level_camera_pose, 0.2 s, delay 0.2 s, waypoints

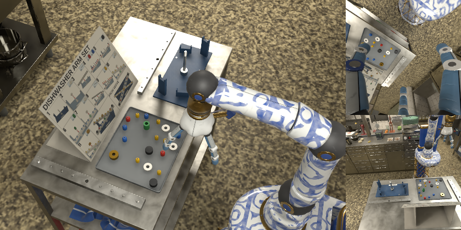R 89 991 586, 0 100 0, -30 0 -95, 142, tips 0 -82 147, 71 41 147, -71 41 147. Base. Camera 1360, 2 83 56, 100 -3 0
R522748396500600500470500405142t500500500i500500500m500500500 B500500500

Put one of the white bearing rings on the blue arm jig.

B505493499
